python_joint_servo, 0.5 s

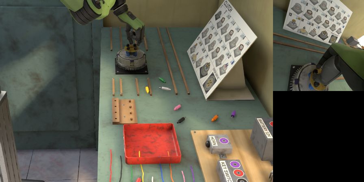R joints 7 37 78 -96 102, 389 -530 111, -1 0 -100, -35 -94 0, 7, tips 15 31 124, 15 63 126, 7 43 74, -10 40 66. Torso joints 917. Base. Camera -1140 -619 814, 85 4 -53, 7 -100 3
arm.servo_j([0.129, 0.639, 1.353, -1.673, 1.779])
arm.gripper.move(0.007)
arm.move_thumb(0.015, 0.031, 0.124)
arm.move_index(0.015, 0.063, 0.126)
arm.move_middle(0.007, 0.043, 0.074)
arm.move_ring(-0.010, 0.040, 0.066)
torso.move(0.917)
base.move(0.000, 0.000, 0.000)

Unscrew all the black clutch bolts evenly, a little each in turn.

arm.servo_j([0.163, 0.626, 1.297, -1.696, 1.866])
arm.move_thumb(0.016, 0.032, 0.124)
arm.move_index(0.015, 0.062, 0.126)
arm.move_ring(-0.010, 0.041, 0.066)
